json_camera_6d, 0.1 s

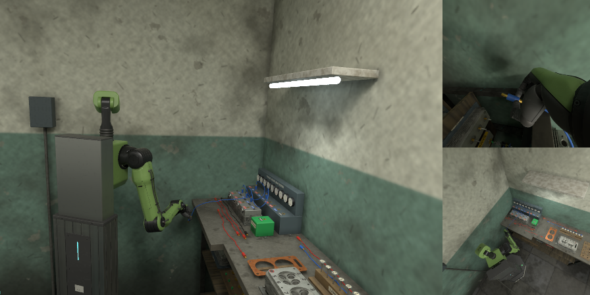R -197 471 1915, 62 68 39, -33 -23 92, 0, tips 17 35 106, 18 56 108, 7 44 65, -10 41 57. Base. Camera 1513, 5 -99 -16
{"arm": {"position": [-0.197, 0.471, 1.915], "rotation": [-0.713, 0.695, -0.087, -0.332, -0.227, 0.916], "gripper": 0.000, "thumb": [0.017, 0.035, 0.106], "index": [0.018, 0.056, 0.108], "middle": [0.007, 0.044, 0.065], "ring": [-0.010, 0.041, 0.057]}, "base": [0.000, 0.000, 0.000]}

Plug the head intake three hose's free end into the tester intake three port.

{"arm": {"position": [-0.197, 0.467, 1.914], "rotation": [-0.714, 0.694, -0.089, -0.335, -0.227, 0.914], "gripper": 0.000, "thumb": [0.021, 0.059, 0.090], "index": [0.024, 0.032, 0.090], "middle": [0.007, 0.044, 0.064], "ring": [-0.010, 0.042, 0.056]}, "base": [0.000, 0.000, 0.000]}
